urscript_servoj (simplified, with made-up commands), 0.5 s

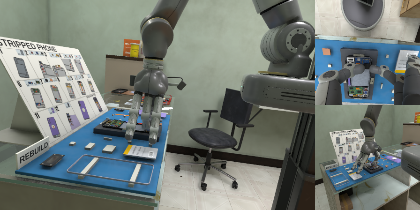R joints -17 29 14 128 -23 29 -69, 419 207 46, 0 0 -100, -27 96 0, 11, tips 0 -19 158, 30 115 165, 0 15 160, -30 120 161. Torso joints 905. Base. Camera 192 749 240, 34 -92 -21, -93 -37 10
servoj([-0.2965, 0.5009, 0.2487, 2.2299, -0.4034, 0.5066, -1.2109])
rq_move(236)
set_thumb([0.000, -0.019, 0.158])
set_index([0.030, 0.115, 0.165])
set_middle([0.000, 0.015, 0.160])
set_ring([-0.030, 0.120, 0.161])
set_torso([0.905])
set_base([0.000, 0.000, 0.0000])

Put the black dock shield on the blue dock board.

servoj([-0.2982, 0.4909, 0.2425, 2.2492, -0.4061, 0.4983, -1.2024])
rq_move(241)
set_thumb([0.000, -0.018, 0.157])
set_index([0.030, 0.119, 0.162])
set_middle([0.000, 0.013, 0.159])
set_base([0.000, 0.000, 0.0005])
